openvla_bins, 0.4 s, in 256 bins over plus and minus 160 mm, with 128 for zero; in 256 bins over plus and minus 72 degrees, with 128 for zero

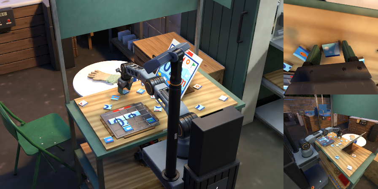R -117 -33 2468, -14 73 67, 70 -41 59, 62. Base. Camera 1419, -1 -82 -57

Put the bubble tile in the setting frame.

128 129 129 128 128 128 168 128 128 128
